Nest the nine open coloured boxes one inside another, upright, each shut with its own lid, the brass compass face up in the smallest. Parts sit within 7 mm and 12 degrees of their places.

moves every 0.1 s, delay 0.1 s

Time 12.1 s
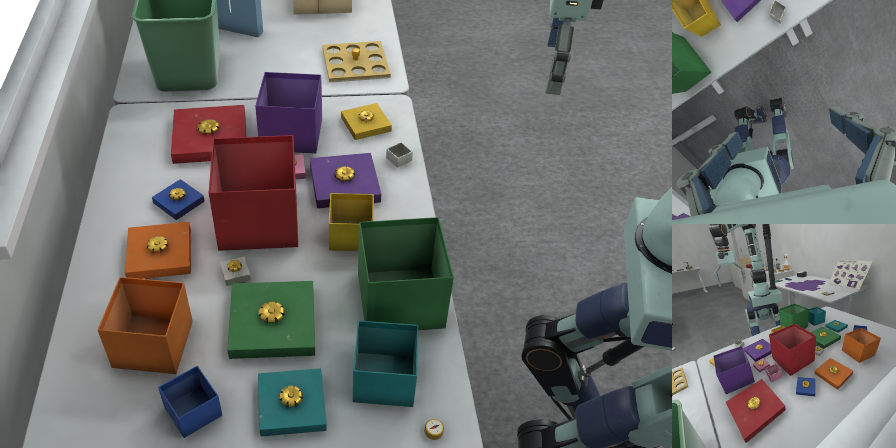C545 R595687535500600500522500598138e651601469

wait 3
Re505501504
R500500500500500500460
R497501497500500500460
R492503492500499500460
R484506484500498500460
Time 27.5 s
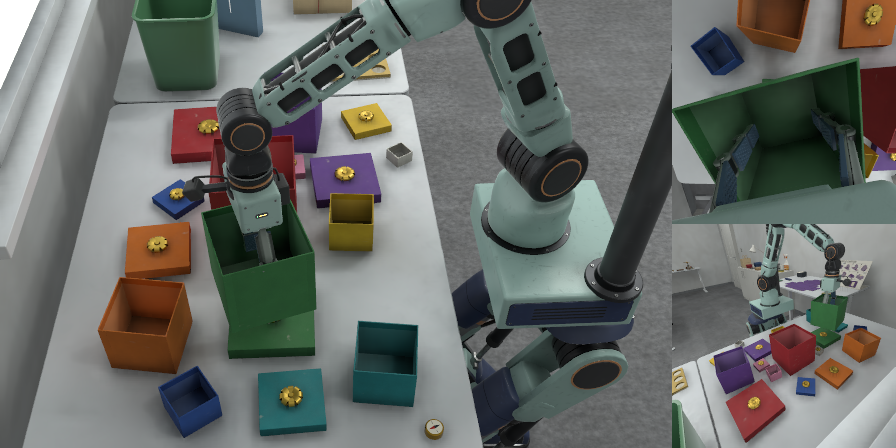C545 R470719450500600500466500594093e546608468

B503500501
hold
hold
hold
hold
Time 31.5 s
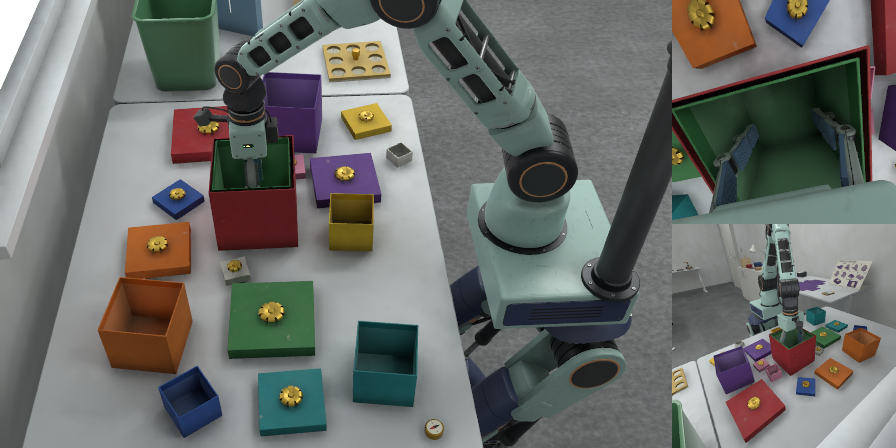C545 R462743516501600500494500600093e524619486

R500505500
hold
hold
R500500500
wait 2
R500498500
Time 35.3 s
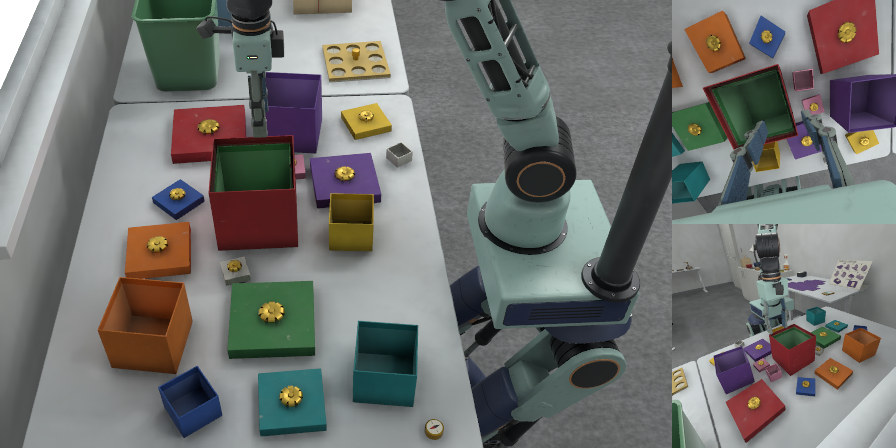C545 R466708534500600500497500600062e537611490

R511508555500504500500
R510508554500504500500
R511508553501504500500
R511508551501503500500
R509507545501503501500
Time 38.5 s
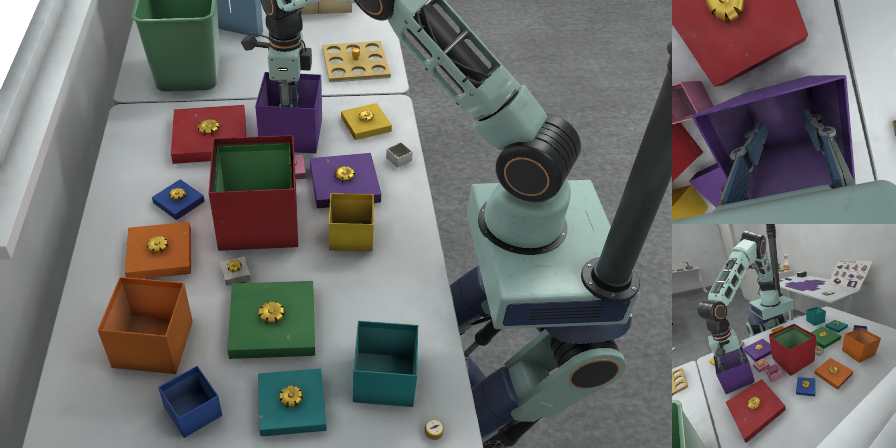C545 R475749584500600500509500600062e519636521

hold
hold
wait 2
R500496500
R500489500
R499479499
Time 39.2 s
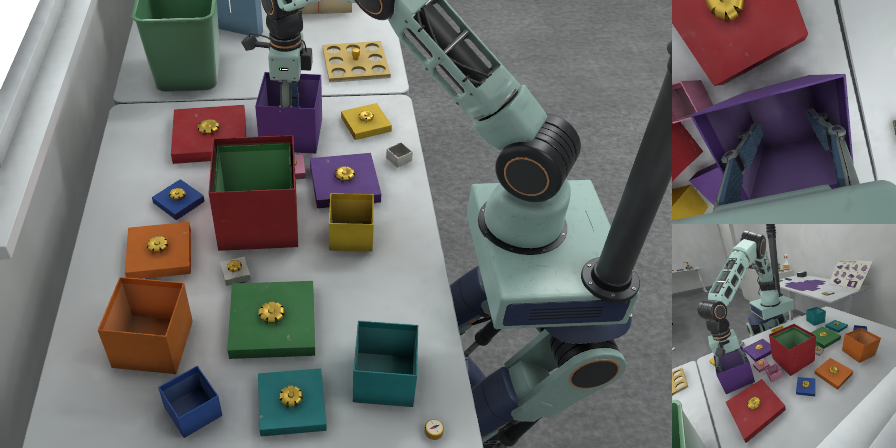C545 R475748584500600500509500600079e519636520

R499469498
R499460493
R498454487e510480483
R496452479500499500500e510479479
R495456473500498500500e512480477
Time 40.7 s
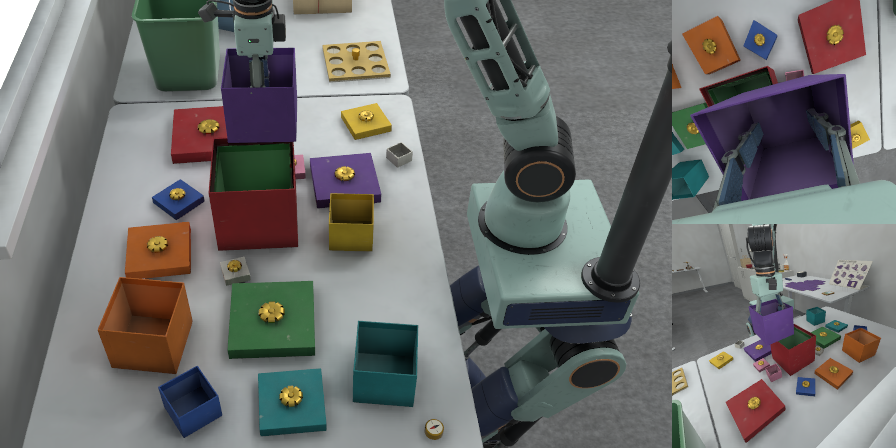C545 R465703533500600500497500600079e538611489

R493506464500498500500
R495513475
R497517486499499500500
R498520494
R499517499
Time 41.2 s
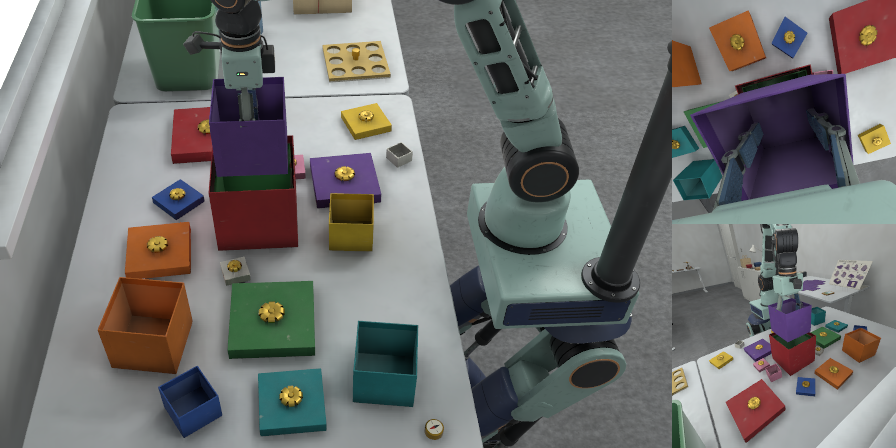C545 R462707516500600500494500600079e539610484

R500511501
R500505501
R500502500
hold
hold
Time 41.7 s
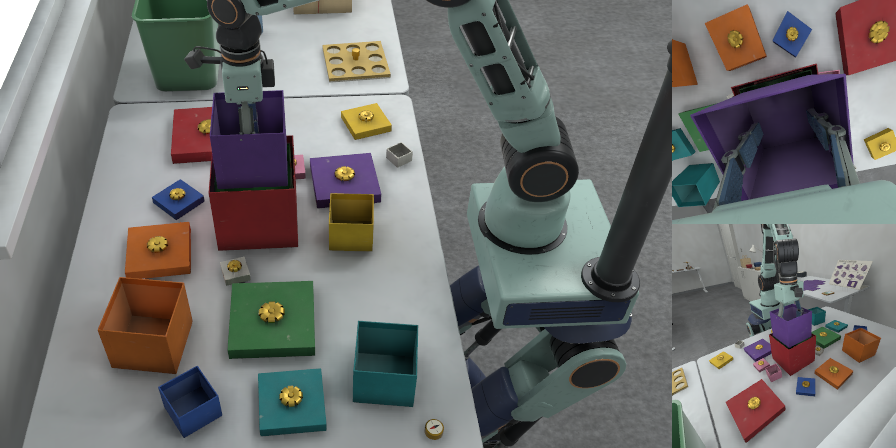C545 R462713516500600500494500600079e537611485

R500506500
R500515499
R500526499
R499533500
R500539500
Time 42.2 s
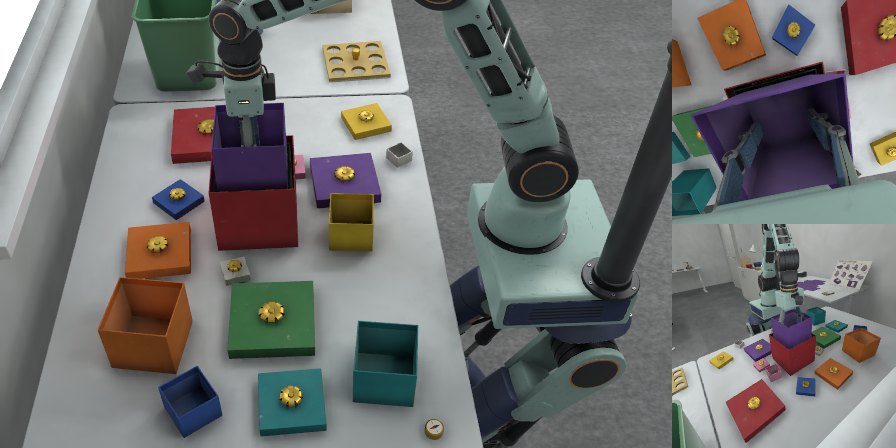C545 R462721516500600500494500600079e535612485

R500541500
R500541500
R500536501
R500529500
R499520500
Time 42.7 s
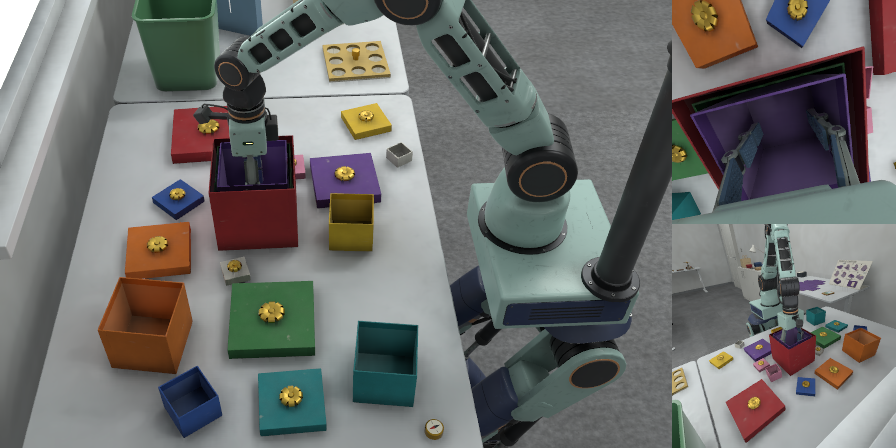C545 R462742516500600500494500600079e525618487

R500512500
R501507500
R500503500
hold
hold
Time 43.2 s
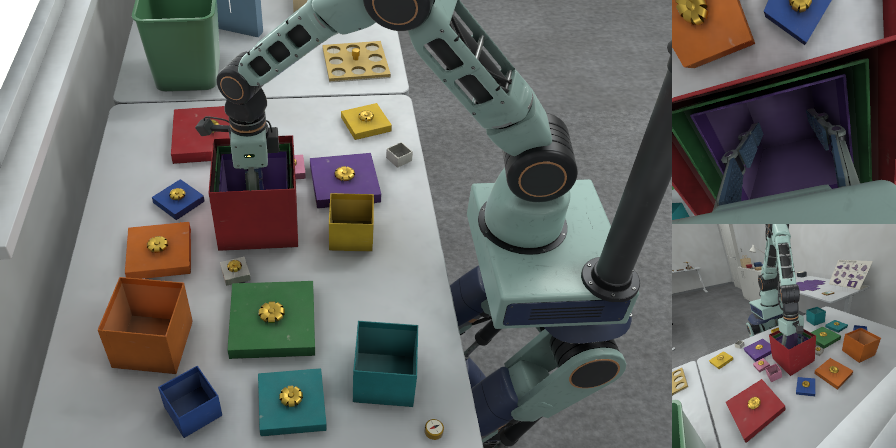C545 R462748516500600500494500600079e522621487

hold
R500500500500500500490
R500500500500500500490
R500500500500500500490
R500500500500500500478
hold
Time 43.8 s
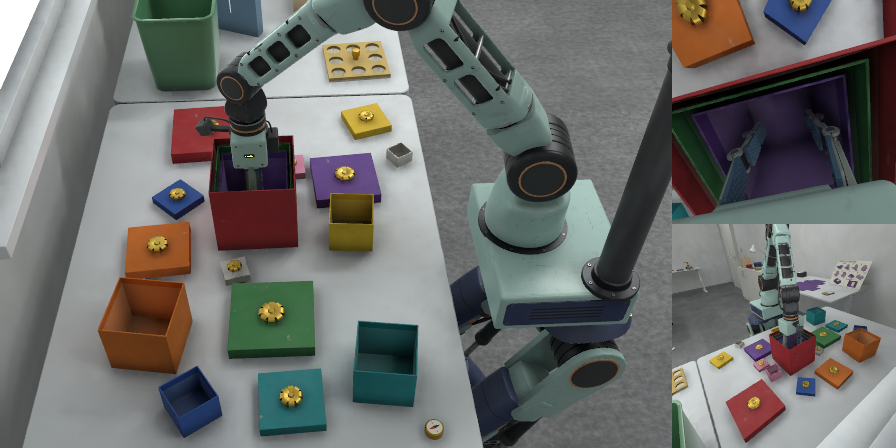C545 R462748516500600500494500600066e522621487

hold
hold
hold
R500496500e501499495
R500489500
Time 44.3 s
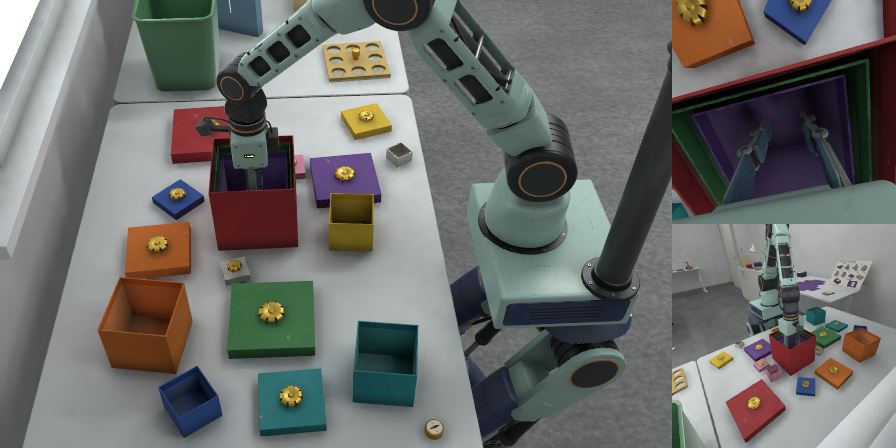C545 R462747516500600500494500600048e522621487

R500479499
R500468500
R499459498
R498452495
R497451492
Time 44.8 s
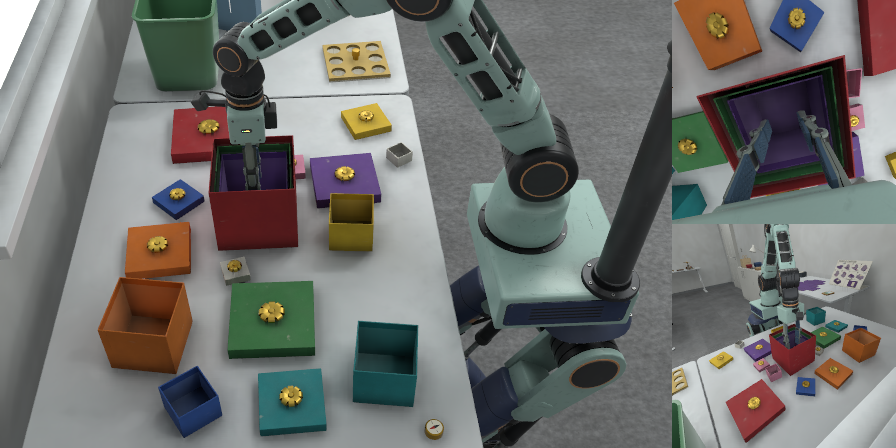C545 R461731515500600500494500600048e529616485

R495457490500501500500
R492468485
R488482479500501499500
R484493472500502499500
R479498464500502500500
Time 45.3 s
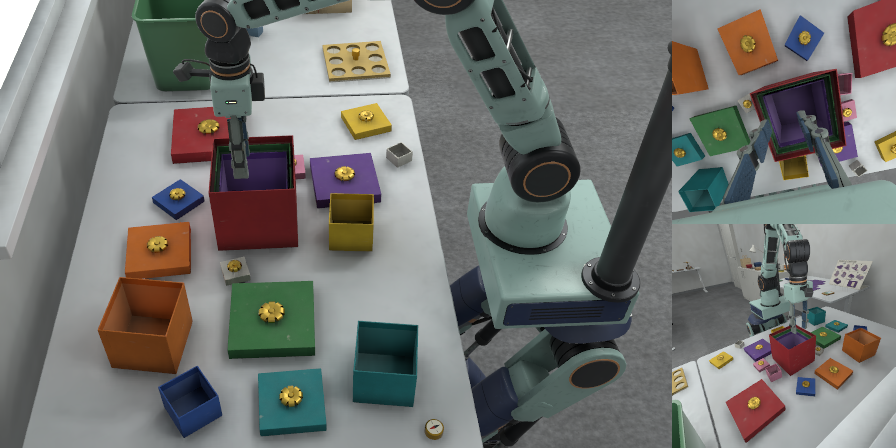C545 R457713507500600500496500600048e535612482

R477499458500503500500
R475500454500504500500
R474500452500504500500
R474500452500503500500
R474500452500503501500
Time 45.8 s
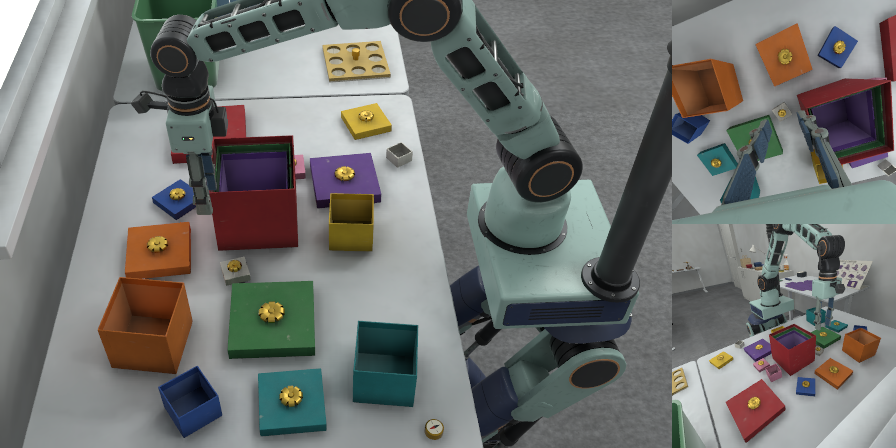C545 R444713483500600501502499600048e528617474

R474501451499504501500
R474502452499504500500
R474503453500503500500
R476506456500503501500
R478507459500503501500
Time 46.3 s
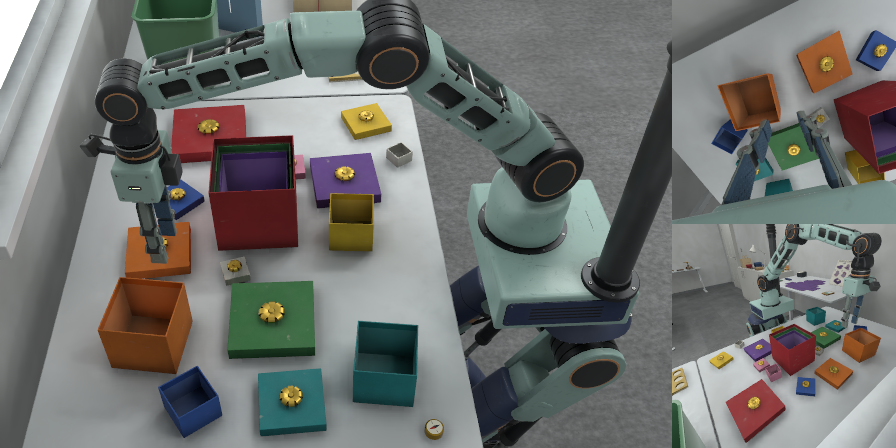C545 R430714457501600501509499600048e517628464

R482510467
R487511477499501501500
R493510486
R496507494
R498505498
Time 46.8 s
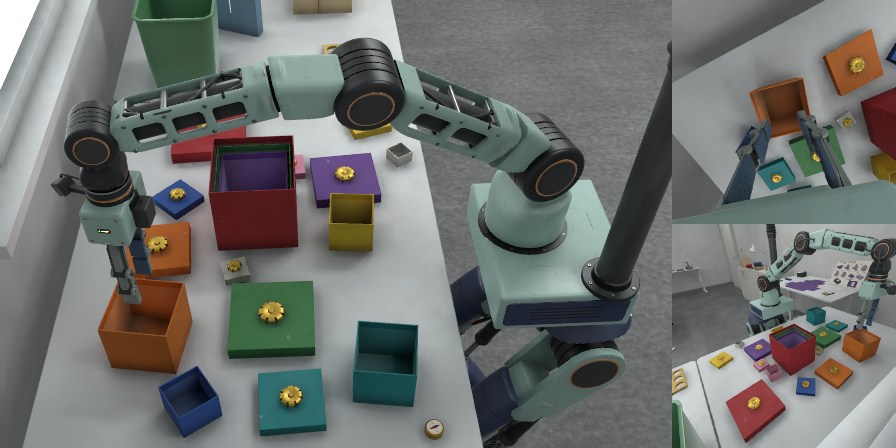C545 R422719443500600500512500599048e509639457

hold
R500501500
hold
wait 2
R500507501
R500516501
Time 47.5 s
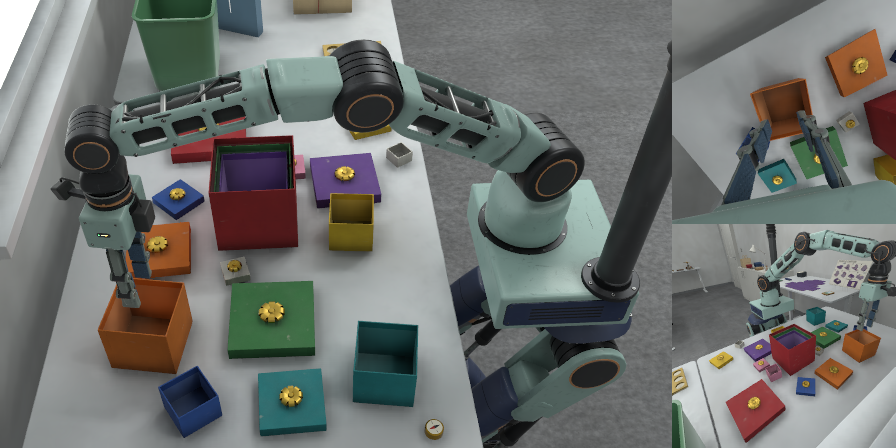C545 R422720443500600500512500599048e508640457

R499528501
R499537501
R500544501e494513493
R500544501
R500540500
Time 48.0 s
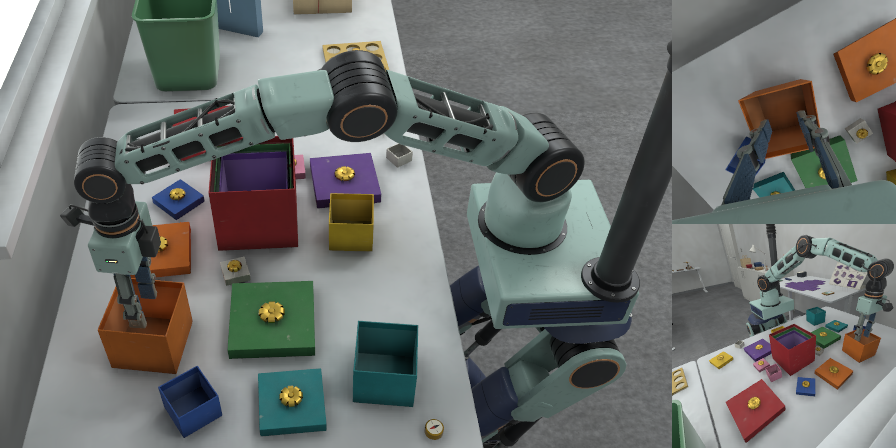C545 R422736443500600500512500599048e506644455

R499530501
R499520500
R500512499
R500506500
hold
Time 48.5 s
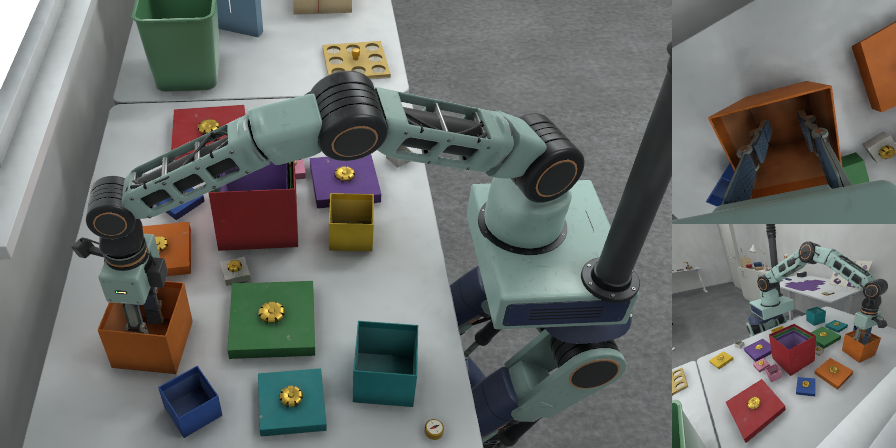C545 R422751443500600500512500599048e503650454

hold
hold
R500499500500500500519
hold
hold
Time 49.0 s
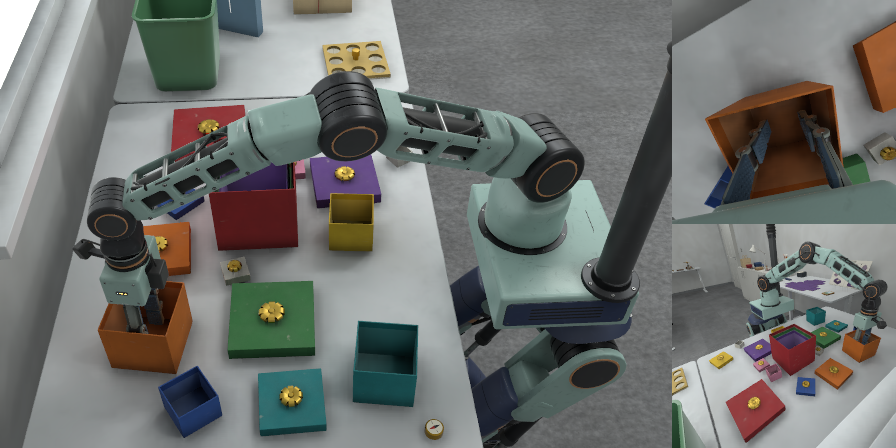C545 R422751443500600500512500599056e503650454

hold
R500496500
R500490500
R501480500
R502469502
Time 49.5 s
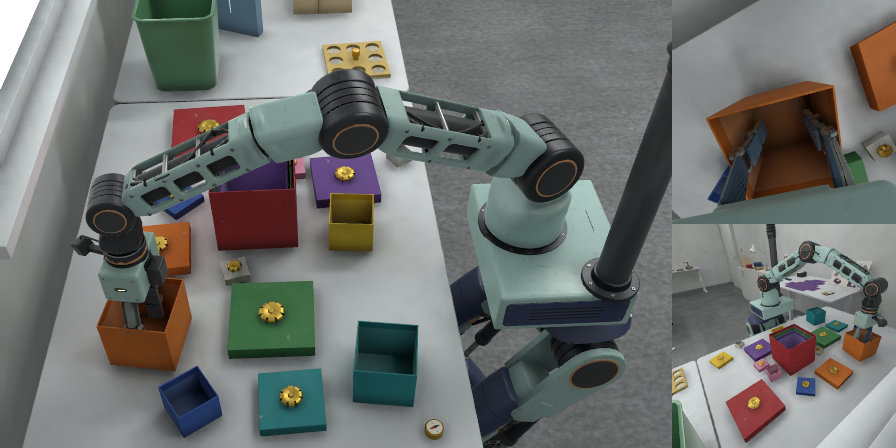C545 R422748443500600500512500599065e504649454

R504460507
R507455514
R512454521500499499500
R515457527500498499500
R518464533500498500500
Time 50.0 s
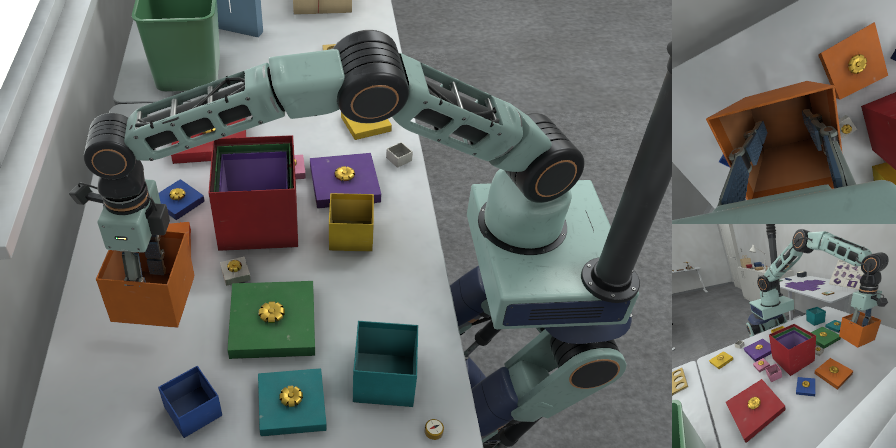C545 R426726451500600500511500599065e510637458

R521470538500498500500
R523475541500497499500
R524479543501497499500
R524484543501497499500
R525487545500496499500
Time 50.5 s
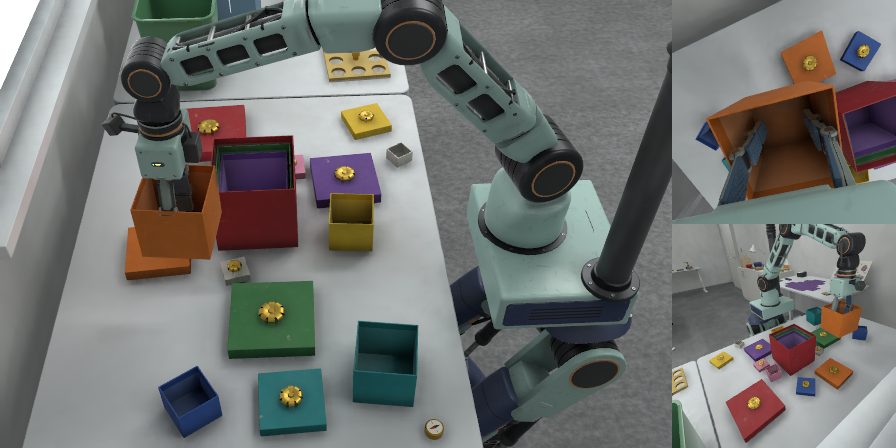C545 R438711472499600500506500600065e522622468

R525489547500496499500
R525491546500496499500
R526493546500496499500
R526496546500497499500
R524500544501497500500
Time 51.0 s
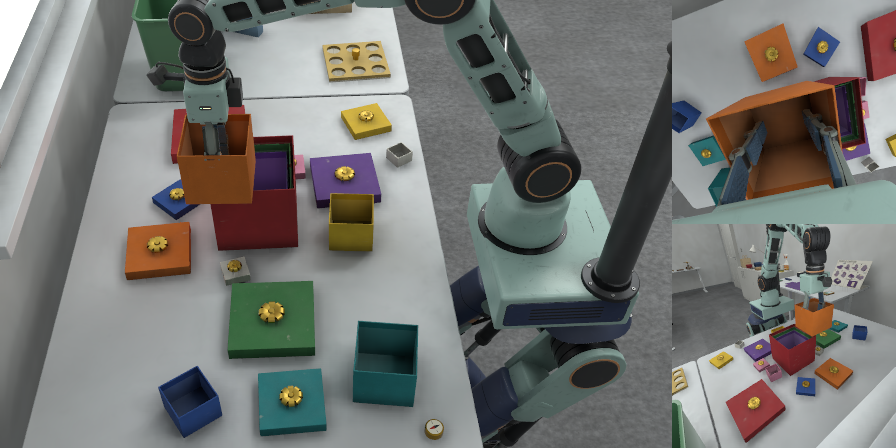C545 R452706498500600499498501600065e533613478

R522505541501498500500
R519510534500498499500
R512517523
R506521512
R503522504501500500500
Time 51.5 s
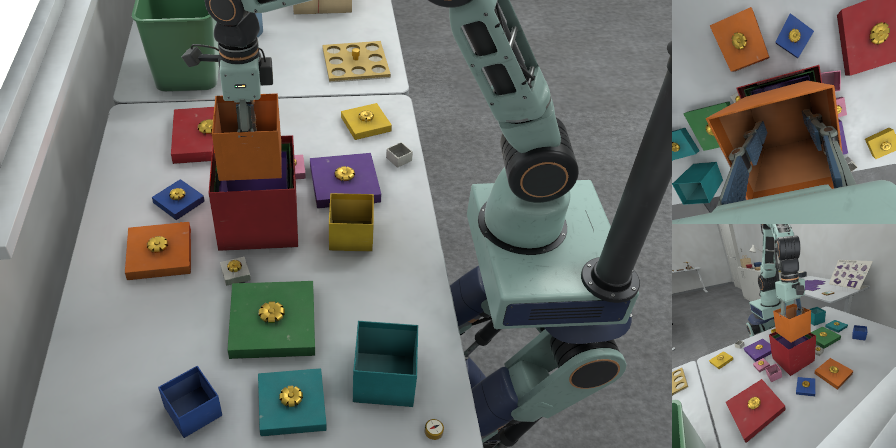C545 R461712515500600499494501600065e538611485

R501518501e493503496
R500510500
R500504499
R500502500
R500501500
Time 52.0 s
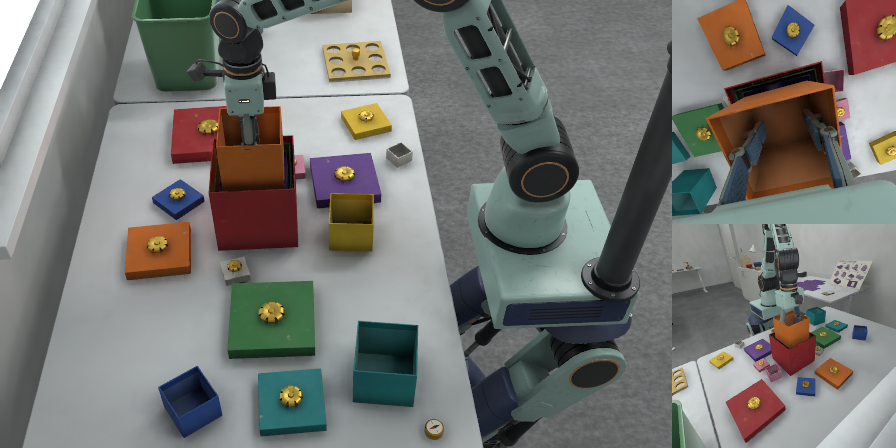C545 R462719516500600500494500600065e535612484

hold
R500500500
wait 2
R500506500
R500513500
R499522500
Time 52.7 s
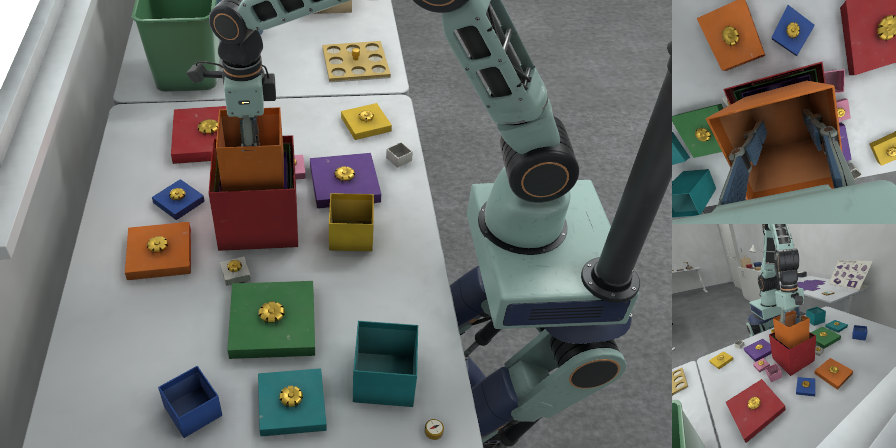C545 R462720516500600500494500600065e534612484

R499530500
R500536500
R500538500
R500536501
R500532500
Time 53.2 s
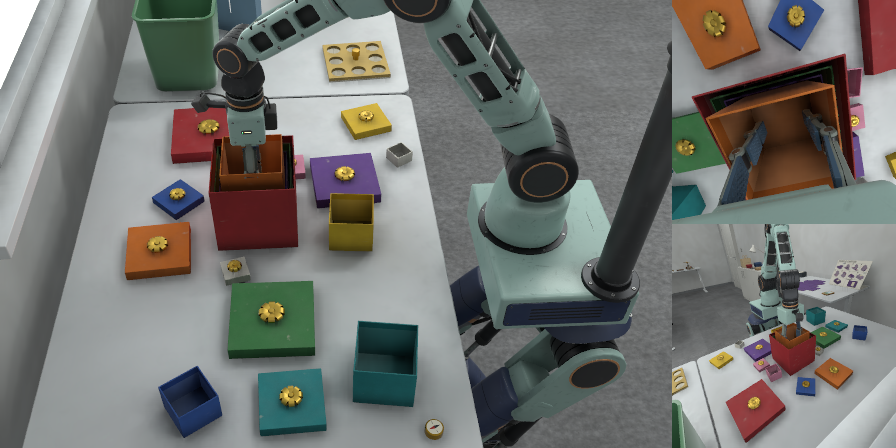C545 R462737516500600500494500600065e527617485

R500523500
R500516500
R500510500
R500505500
R501502500
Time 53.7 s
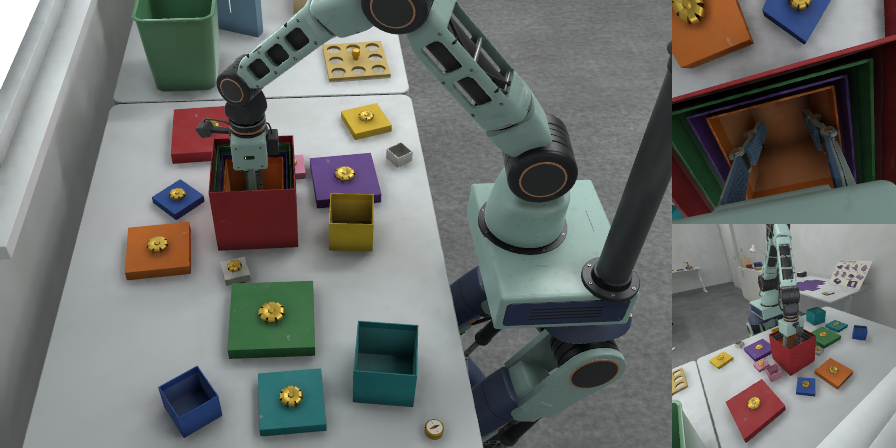C545 R462749516500600500494500600065e521622486

hold
hold
R499500500
hold
hold
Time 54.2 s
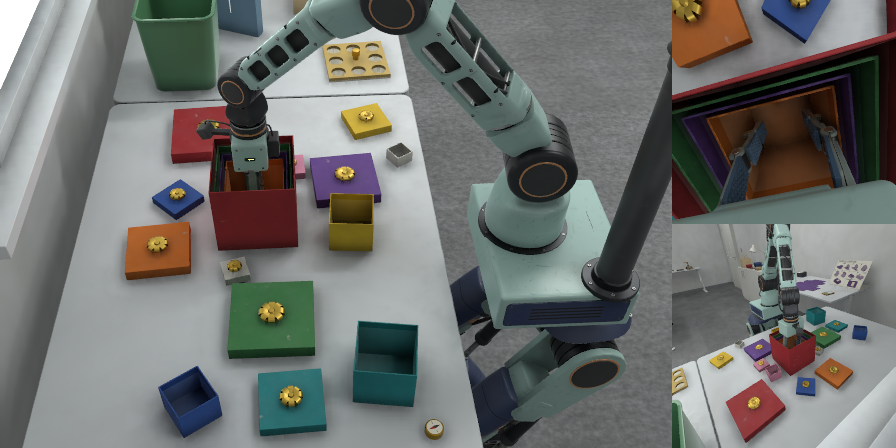C545 R462750516500600500494500600065e521622487

hold
R500500500500499500490
R500500500500499500490
R500500500500500500490
R500500500500500500479
hold
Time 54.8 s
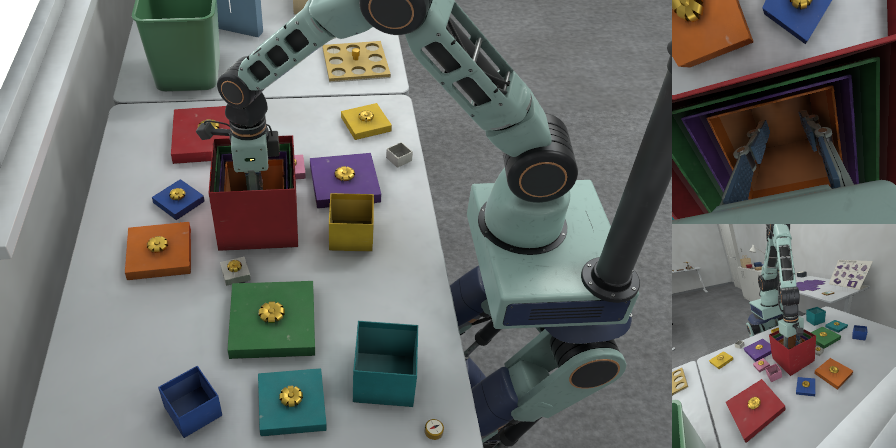C545 R462750516500600500493500600054e521622487

hold
hold
hold
R500496500
R500490500
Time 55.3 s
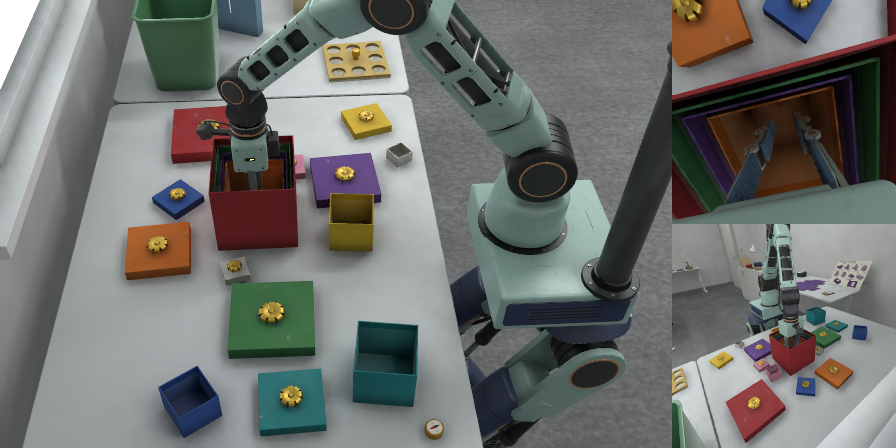C545 R462750516500600500493500600034e521622487

R501480499
R501469499
R501459499
R501452498
R503450496
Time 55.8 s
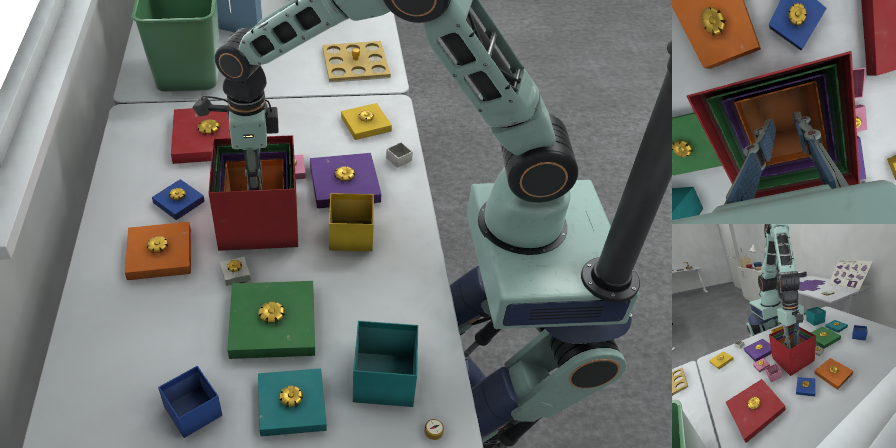C545 R462734516500600500493500600034e528616485

R505452493500501499500
R506460490
R508470487
R511481482500501500500
R515493476
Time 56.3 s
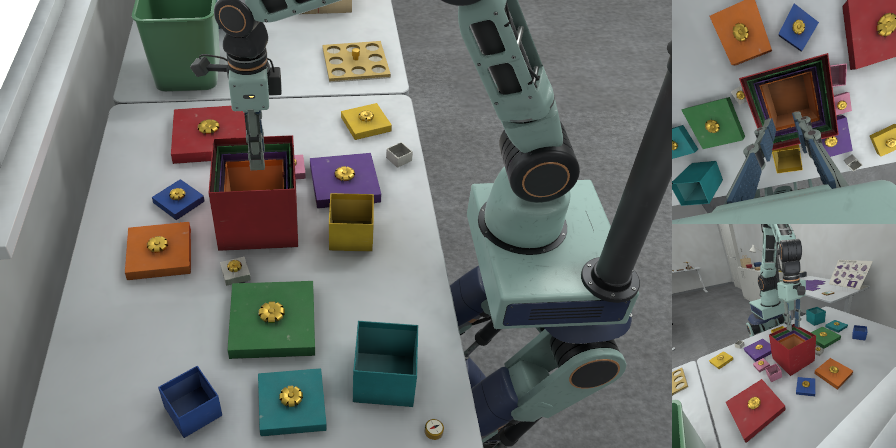C545 R465712510500600501494499600034e541609483

R519500468500501499500
R523502461500502499500
R526503457499502500500
R528503455499502500500
R528503455500503499500
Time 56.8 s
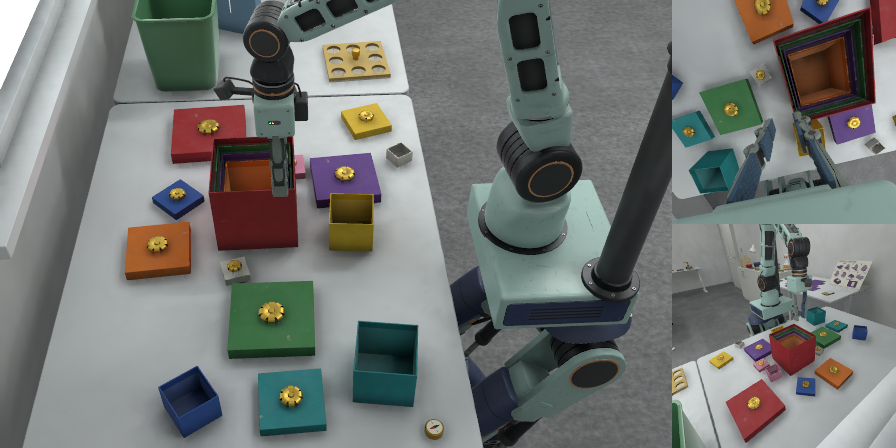C545 R478712490499600500497500600034e554604479

R527503456500503499500
R528503454499503499500
R528502454499502499500
R527503455499502500500
R527504455499503500500
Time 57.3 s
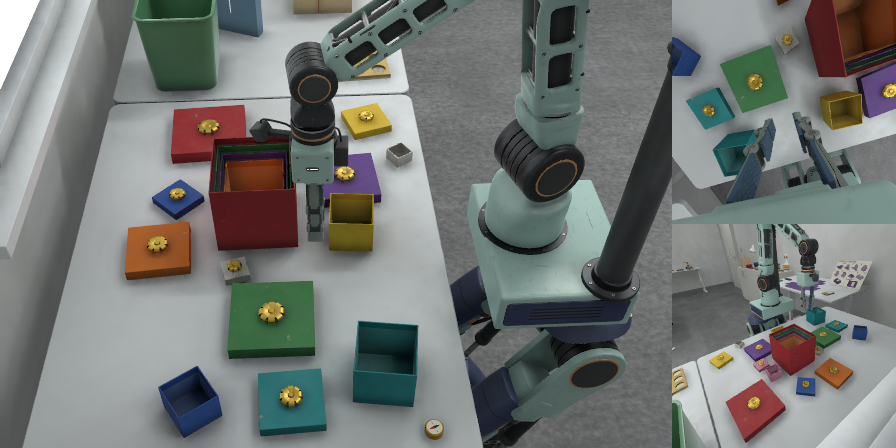C545 R493714466500600501502499600034e568601479

R527504456499503499500
R527504455499502499500
R528506455500502499500
R528507455500502499500
R525508459499502500500
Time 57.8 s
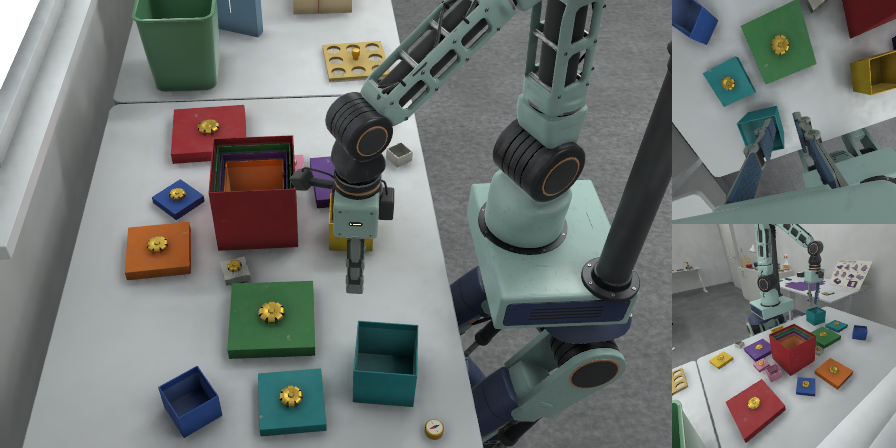C545 R509716441500600501507499600034e574601478

R522510464
R518511471499501499500
R512512479499501499500
R506510488
R503507494
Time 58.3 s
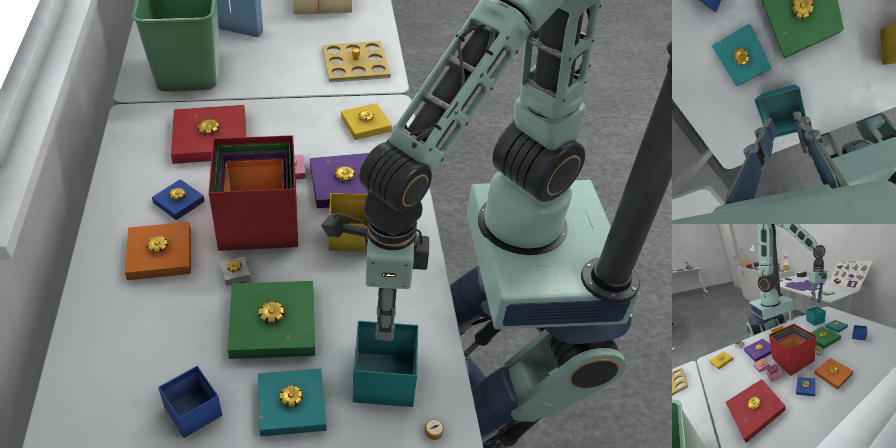C545 R518722425500600501510499600034e571601474

R501504498
hold
R500501500
hold
hold
hold
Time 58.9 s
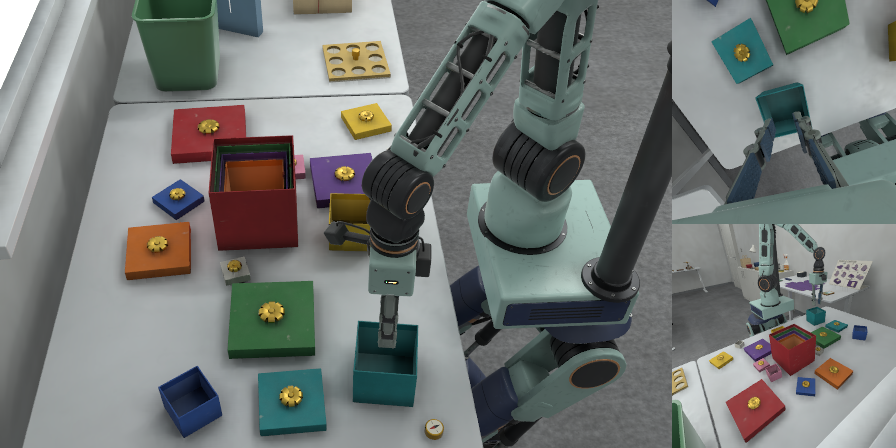C545 R519724424500600500510500600034e570601473

R500507501
R500515501
R500526501
R501535502
R500542501
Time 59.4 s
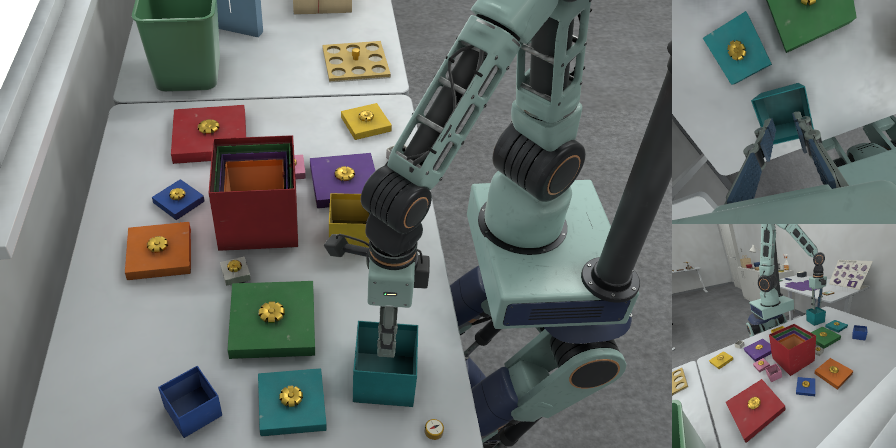C545 R519732425500600500510500600034e566602470

R500543500
R500537500
R500530501
R500520500
R500511500e495504490
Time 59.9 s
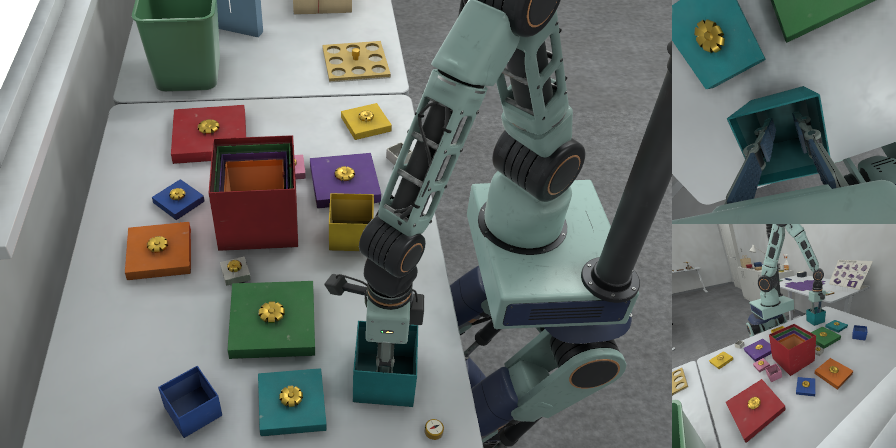C545 R519752425501600500510500600034e552607459

R500505500
hold
hold
hold
R500500500500500500519
hold
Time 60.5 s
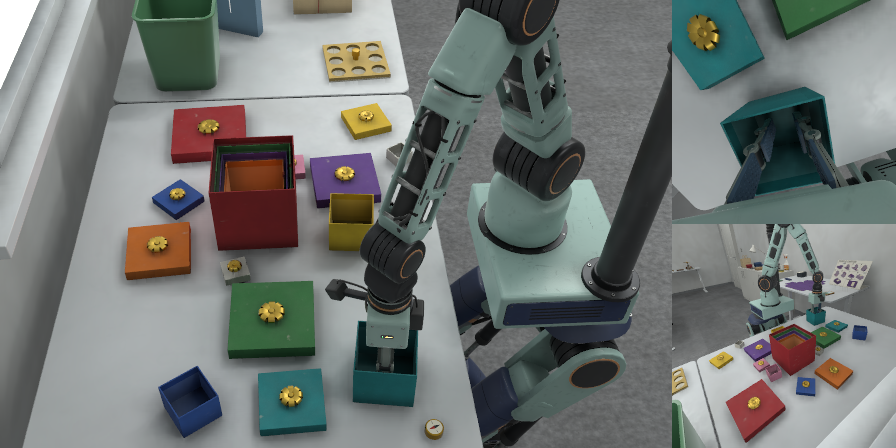C545 R519754425500600500510500600034e551608457

hold
hold
hold
hold
R500496500
R500489500
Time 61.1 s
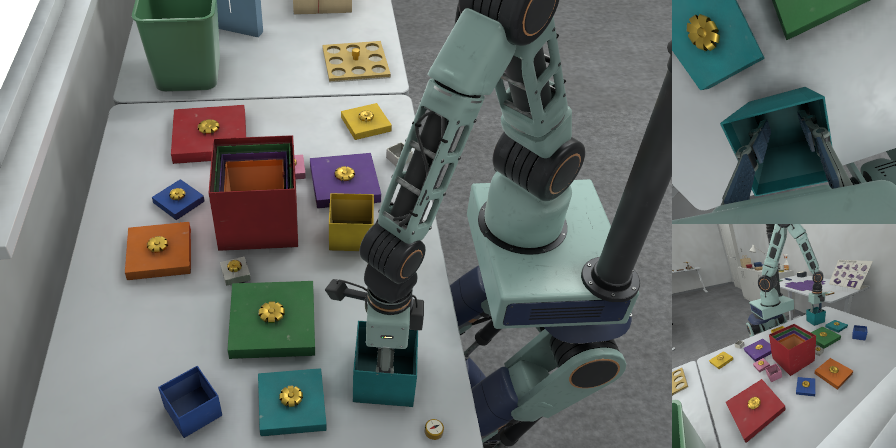C545 R519754425500600500510500600051e551608457

R498479503
R494469510
R489464520500499500500
R483465529
R477467536500499500500
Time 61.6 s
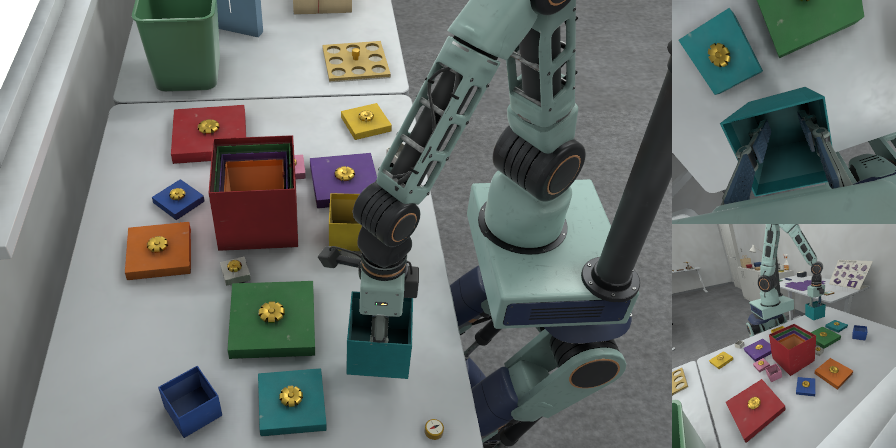C545 R515739431500600500509500600051e559604466

R475471539500498500500
R474474542501498500500
R473477543501498500500
R473478544501498500500
R473480545501498500500
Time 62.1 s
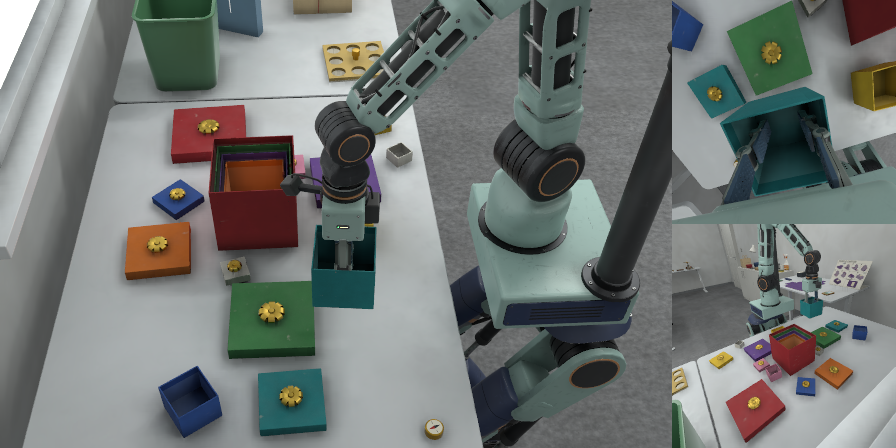C545 R501724453500600499505501600051e567601476

R472481545501498500500
R472483545501497500500
R472483546501497500500
R473484544501498500500
R472485545501498500500
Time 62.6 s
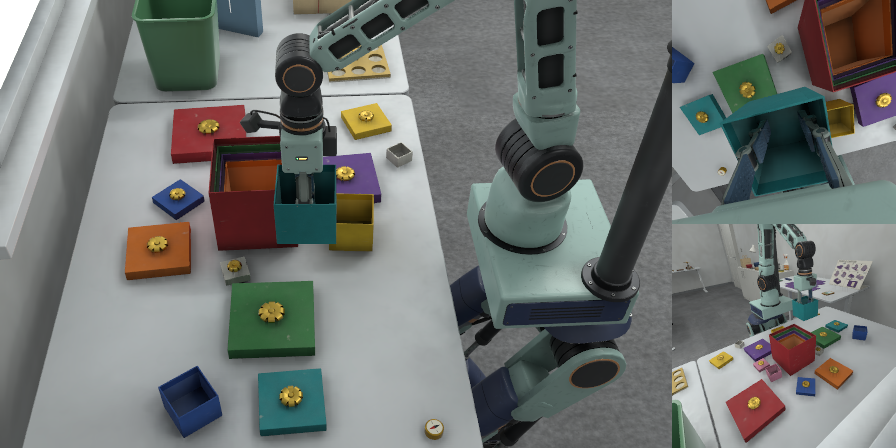C545 R486714478500600499501501600051e564602479

R472487545501498500500
R471490546501498501500
R471494546501498501500
R473500544501498501500
R475507541
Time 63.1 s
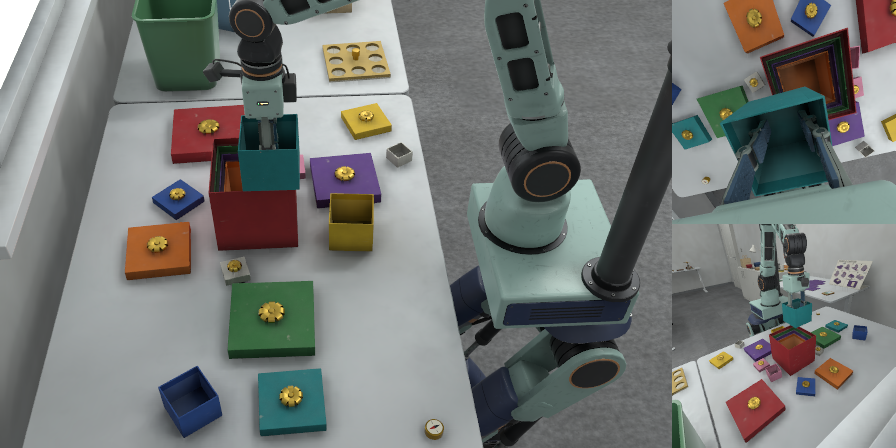C545 R470709503500600500497500600051e550605481

R479515532500499501500
R486524522
R492528512
R497527504501500500500
R499520500
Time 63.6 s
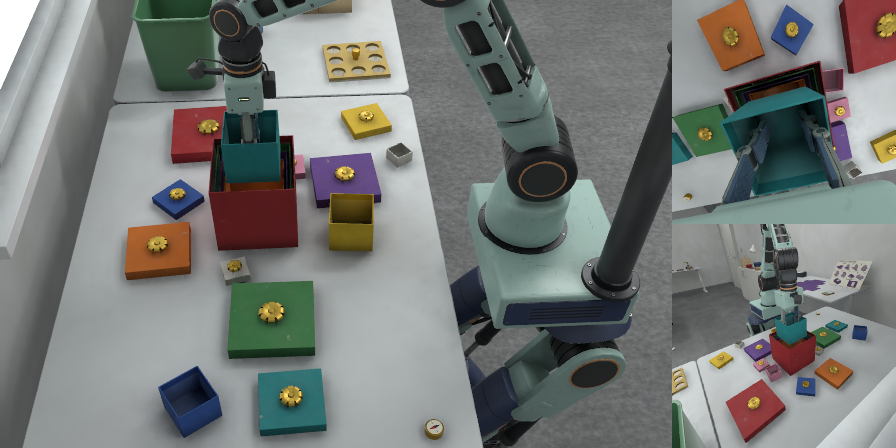C545 R462720516500600499495501600051e535612486

R500512499
R500505500
R500503500
hold
hold
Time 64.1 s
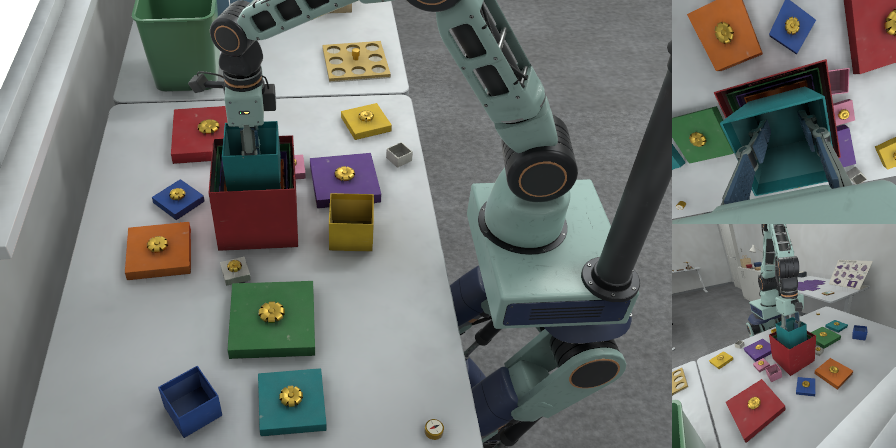C545 R462725516500600500495500600051e533613486

hold
R500507499500499500500
R500515498
R499527499
R499535500
R500540501
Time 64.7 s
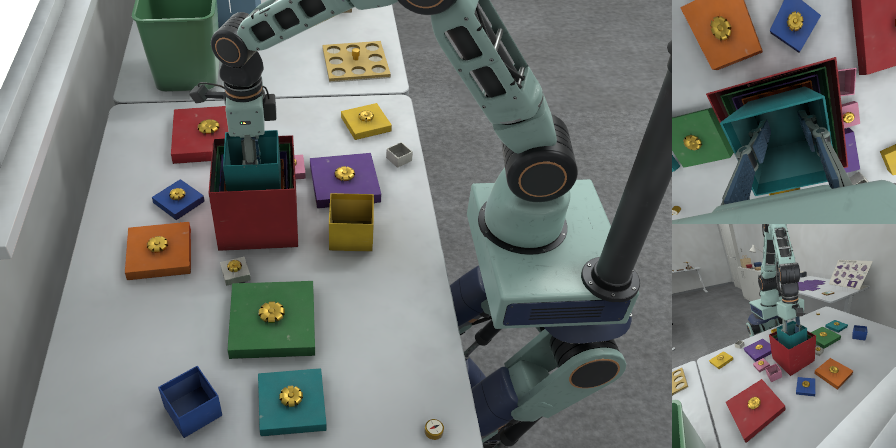C545 R462731516500600500494500600051e530615487

R500538500
R500531500
R500523500
R500514500e494505498
R500507500
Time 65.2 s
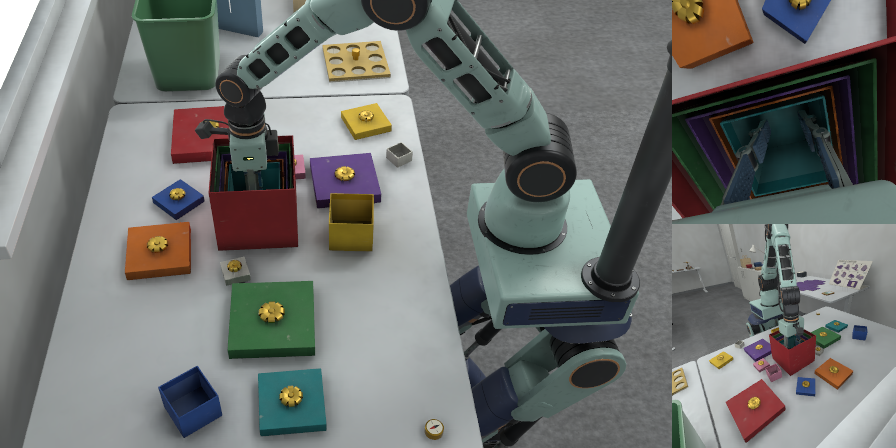C545 R462750516501600500494500600051e521622489

R500503500
R500501500
hold
hold
R500500500500499500490
